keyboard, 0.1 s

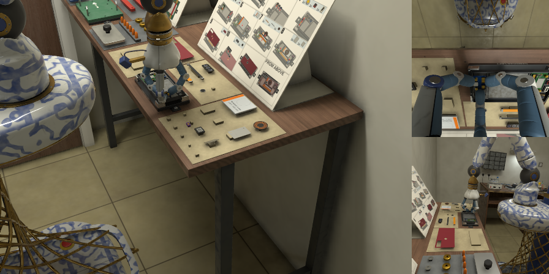R -113 609 993, 0 100 0, 6 0 100, 20, tips 0 -20 132, 15 9 132, -15 8 132. Base. Camera 1436, -1 60 80, 100 2 0

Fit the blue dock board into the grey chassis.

> x1 thumb 0 -1 0 index 1 2 1 middle -1 1 0
